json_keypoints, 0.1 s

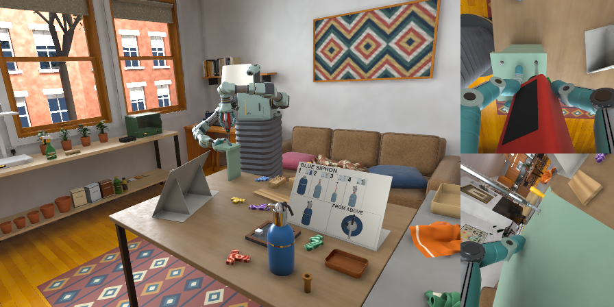R 505 -11 213, 21 97 -12, 1 -12 -99, 7, tips 0 -24 145, 4 3 145, -5 4 142. L 548 1 377, 2 1 -100, 94 34 2, 40, tips 0 26 146, 26 -16 145, -25 -14 145. Base. Camera 2261 911 705, -85 -45 -26, -45 89 -7
{"right": {"points": [479.9, -127.9, 227.6, 505.2, -9.8, 227.0, 505.5, -13.1, 199.9], "thumb": [0.0, -23.6, 144.7], "index": [3.9, 3.2, 145.1], "middle": [-5.2, 3.7, 141.6]}, "left": {"points": [545.3, 0.5, 496.6, 576.1, 11.3, 377.3, 519.3, -8.9, 376.0], "thumb": [0.0, 25.6, 145.6], "index": [25.6, -16.2, 145.3], "middle": [-24.6, -14.3, 145.3]}, "base": [0.0, 0.0, 0.000]}

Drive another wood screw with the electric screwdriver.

{"right": {"points": [479.8, -128.1, 223.2, 504.8, -7.4, 238.5, 505.4, -16.6, 175.0], "thumb": [-2.0, 19.3, 114.7], "index": [-29.2, -23.8, 103.2], "middle": [28.2, -16.7, 100.4]}, "left": {"points": [546.5, 0.7, 489.2, 570.0, 8.8, 369.6, 526.9, -6.2, 368.8], "thumb": [1.0, -5.1, 129.5], "index": [-24.5, 6.9, 99.4], "middle": [26.2, 5.9, 102.3]}, "base": [-0.1, -0.1, 0.000]}
